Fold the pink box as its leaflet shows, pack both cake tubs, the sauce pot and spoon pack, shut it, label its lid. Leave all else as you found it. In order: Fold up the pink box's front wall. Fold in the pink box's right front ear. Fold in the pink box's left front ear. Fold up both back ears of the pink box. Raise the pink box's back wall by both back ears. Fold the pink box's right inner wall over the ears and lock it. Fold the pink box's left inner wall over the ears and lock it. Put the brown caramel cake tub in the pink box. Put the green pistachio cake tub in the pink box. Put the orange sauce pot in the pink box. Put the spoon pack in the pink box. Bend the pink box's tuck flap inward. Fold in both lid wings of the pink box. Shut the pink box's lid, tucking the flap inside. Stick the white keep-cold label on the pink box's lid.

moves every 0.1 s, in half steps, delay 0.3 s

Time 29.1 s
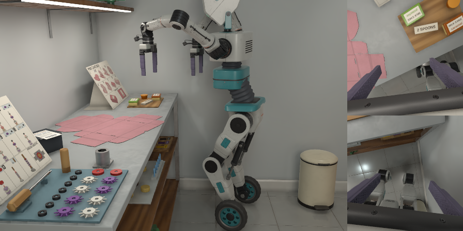C515 R537588847500600500542500591128e584469876 L462575773500600500542500591128e508499714

hold
B500500502
B500500506
B500500511
B500500517
B500500523
L501500498 B501500528
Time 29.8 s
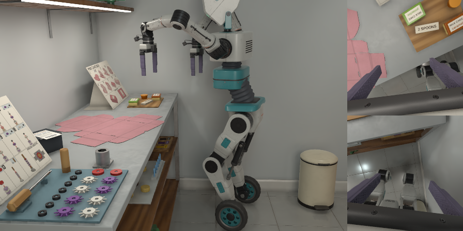C515 R536588846500600500541500591128e583469875 L462575771500600500541500591128e509499713

B501500534
B501500539
B500500544
B500500548
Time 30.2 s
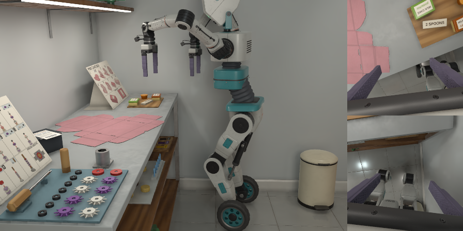C515 R533588842500600500534500594128e578469874 L465575761500600500534500594128e515499707

R501500498 L501500498 B501500553
B501500557
R498500499 B501500561
B501500565
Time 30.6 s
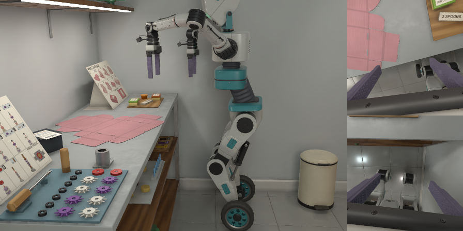C515 R528588832500600500521500598128e569469871 L472575742500600500520500598128e528499697

B501500569
B501500572
B501500574
B501500577
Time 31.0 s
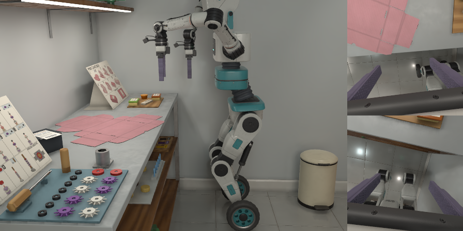C515 R522588818500600500501500600128e555469864 L485575719500600500501500600128e549499686

B501500579
B501500581
B501500582
B501500583
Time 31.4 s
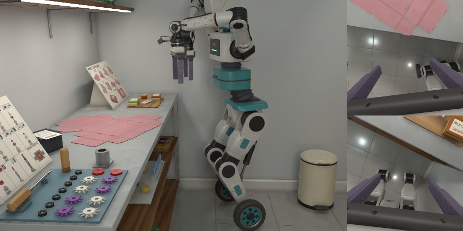C515 R520588800500600500478500597128e542469853 L507575695500600500478500597128e576499678

B501500583
B501500583
B501501583
B501501583
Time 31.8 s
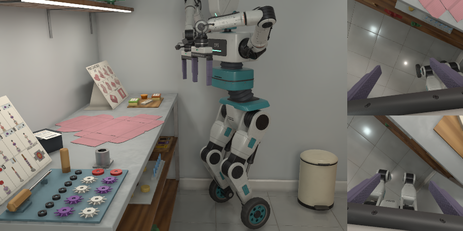C515 R523588780500600500454500589128e530469837 L537575676500600500453500588128e608499676

L503500499 B501500582
B501499580
R500500500 B501500578
B502500576
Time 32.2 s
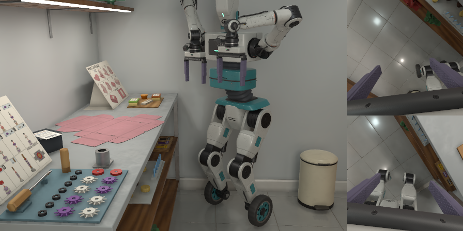C515 R531588762500600500432500574128e523469818 L571575664500600500432500574128e640499683

L500500500 B502500574
B501500571
B500500567
L500500500 B501500564
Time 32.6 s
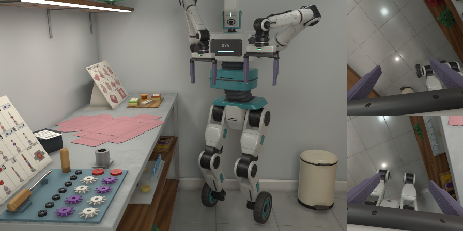C515 R542588747500600500417500555128e520469800 L605575662500600500417500555128e667499697

B501500560
B501500556
B501500552
R499500502 B501500547
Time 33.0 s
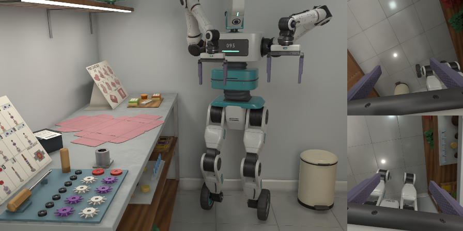C515 R554588736500600500407500537128e522469783 L633575667500600500407500537128e687499714

L498500499 B500500542
B500500537
B500500532
B501500527
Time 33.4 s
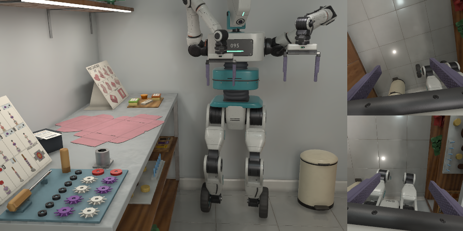C515 R564588730500600500402500522128e526469771 L653575674500600500402500522128e700499730

L498500499 B501500522
B500500516
L498500499 B500500510
hold
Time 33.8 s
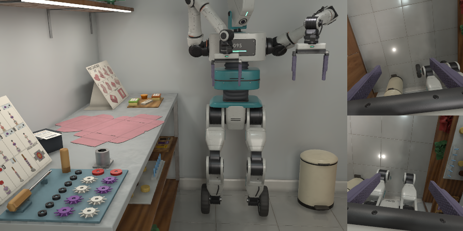C515 R571588728500600500401500512128e529469764 L665575679500600500401500512128e706499741

R498500499 B503500501
B510500500
B518500500
B527500500
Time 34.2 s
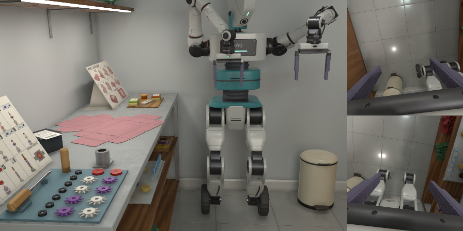C515 R573588727500600500400500510128e530469762 L667575681500600500400500510128e708499744

B535500500
B542500500
B547500500
B553500500
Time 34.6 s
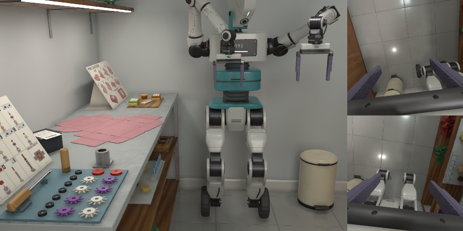C515 R572588718500600500400500510128e529469755 L667575672500600500400500510128e707499737

B558500500
B562500500
B565500500
B568500500
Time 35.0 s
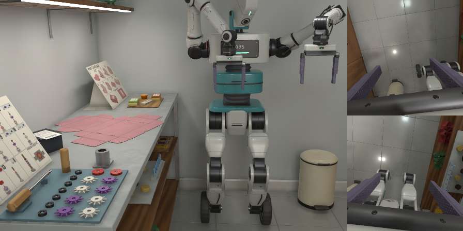C515 R569588696500600500400500510128e527469734 L664575650500600500400500510128e705499716

B569500500
B569500501
B567501501
B565500500
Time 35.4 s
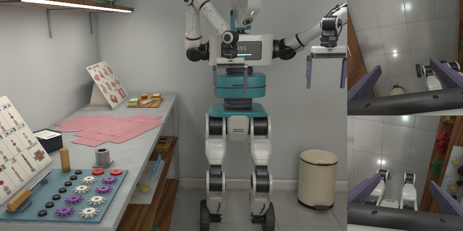C515 R566588666500600500400500510128e524469705 L661575620500600500400500510128e702499687

B563500500
B560500500
B555500500
B549500500
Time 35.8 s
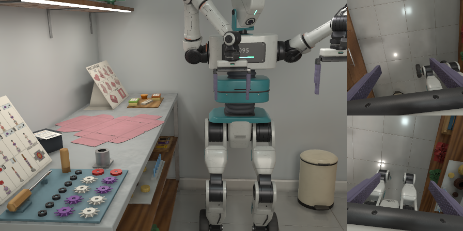C515 R564588636500600500400500510128e521469675 L659575590500600500400500510128e699499657

B543500500
B536500500
B529500500
B521500500
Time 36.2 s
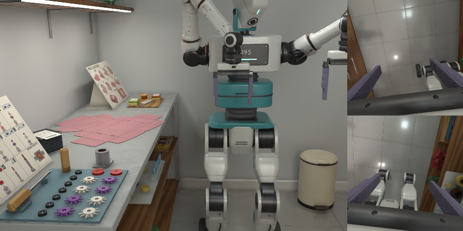C515 R561588612500600500400500510128e519469650 L657575567500600500400500510128e697499632

B513500500
hold
B500500497
B500500491
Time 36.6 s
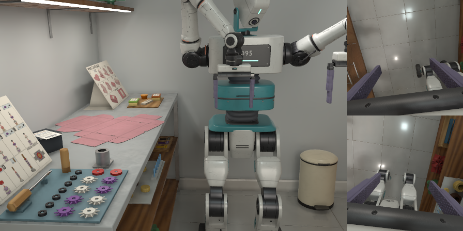C515 R560588600500600500400500510128e518469636 L655575555500600500400500510128e696499619

B501500485
B501500479
L498500499 B502500474
B502500468
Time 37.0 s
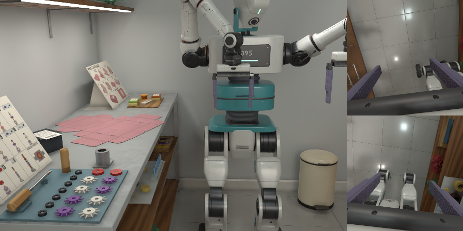C515 R559588601500600500401500512128e517469636 L653575553500600500401500511128e695499616

B502500462
B502500457
R499500502 B503500452
L498500499 B503500447
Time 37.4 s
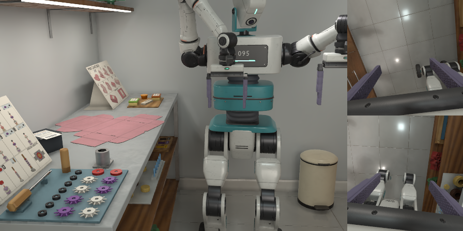C515 R553588602500600500402500520128e514469641 L642575547500600500402500520128e690499607

B503500443
B503500439
B503499434
B503499431
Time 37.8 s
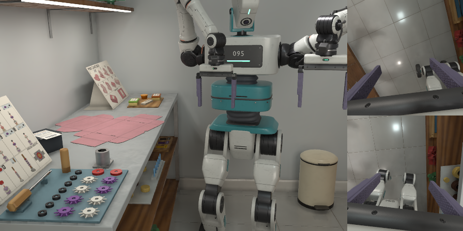C515 R542588607500600500406500535128e510469650 L621575538500600500406500535128e678498590

R497500501 B504500428
B504500425
B504500422
B504500421
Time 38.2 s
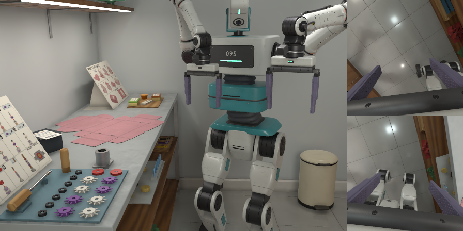C515 R528588616500600500416500554128e507469664 L592575532500600500416500554128e659498572

B504500419
B504499418
L498500499 B504499417
B504500417
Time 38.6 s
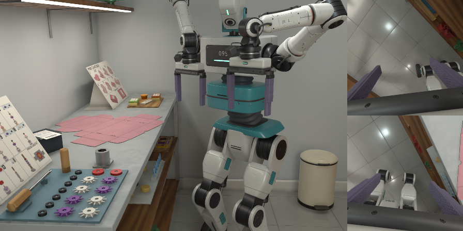C515 R516588629500600500431500573128e506469681 L557575532500600500431500573128e632498554

B504500417
B504500418
B504500419
B504500420
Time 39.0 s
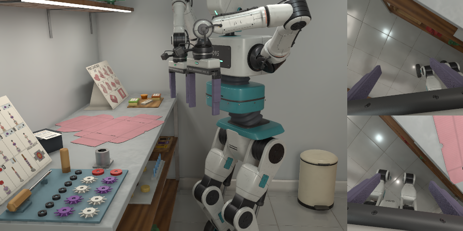C515 R506588646500600500452500588128e510469699 L521575541500600500452500588128e600498544

B504499422
B504499425
B504500428
B503500431
